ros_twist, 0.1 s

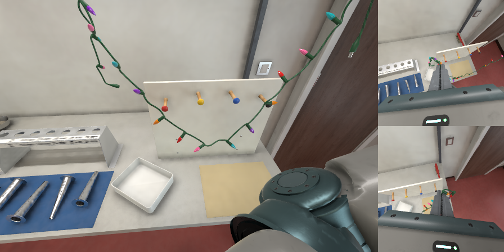R 200 -536 657, 35 -36 -86, -82 -57 -9, 3. L 495 -118 657, 22 -49 -84, -69 -69 23, 3. Camera 119 -58 595, 60 -50 -62, -64 -77 0

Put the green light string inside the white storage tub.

right_twist: {linear: {x: 0.129, y: 0.198, z: -0.054}, angular: {x: 0.21, y: 0.00, z: 0.23}}
right_gripper: {position: 0.000}
left_twist: {linear: {x: -0.015, y: 0.009, z: -0.054}, angular: {x: -0.09, y: 0.02, z: -0.30}}
left_gripper: {position: 0.000}
